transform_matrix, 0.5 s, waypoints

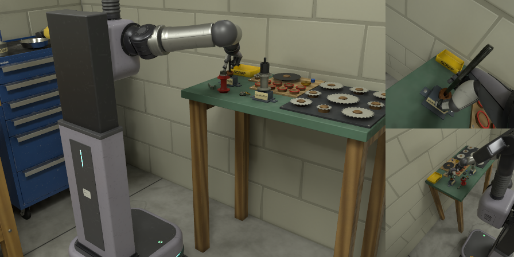R 511 -201 934, 1 36 -93, 100 -2 0, 30, tips 13 10 104, 13 69 106, 5 37 63, -8 34 55. Base. Camera -960 -1235 1390, 70 60 -38, 64 -77 -3
matrix: 0.016 1.000 0.005 0.511 0.932 -0.016 0.361 -0.201 0.361 -0.001 -0.933 0.934; gripper: 0.030; thumb: 0.013 0.010 0.104; index: 0.013 0.069 0.106; middle: 0.005 0.037 0.063; ring: -0.008 0.034 0.055
base: 0.000 0.000 0.000

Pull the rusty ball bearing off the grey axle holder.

matrix: 0.016 1.000 0.005 0.510 0.933 -0.016 0.361 -0.202 0.361 -0.001 -0.933 0.934; thumb: 0.013 0.011 0.105; index: 0.013 0.068 0.106
base: 0.000 0.000 -0.001
